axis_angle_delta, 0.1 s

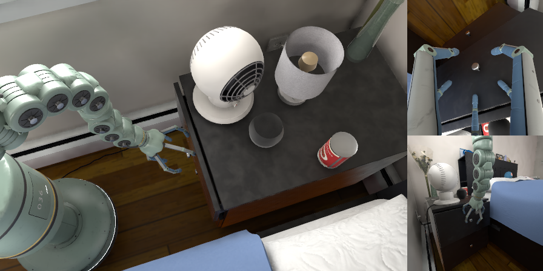R 568 128 182, 55 -5 -83, 83 16 54, 125, tips 0 -71 191, 67 -22 191, 40 55 191, -40 55 192, -67 -22 192. Camera 577 -292 1373, 8 36 -93, 98 -20 0

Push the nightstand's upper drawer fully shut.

position: 1.9 0.3 0.1; rotation: 0.88 -0.47 0.03 1.0; gripper: 15.1; thumb: 0.0 0.0 0.0; index: 0.0 0.0 0.0; middle: 1.1 1.5 -0.3; ring: -1.2 1.6 -0.2; little: 0.0 0.0 0.0
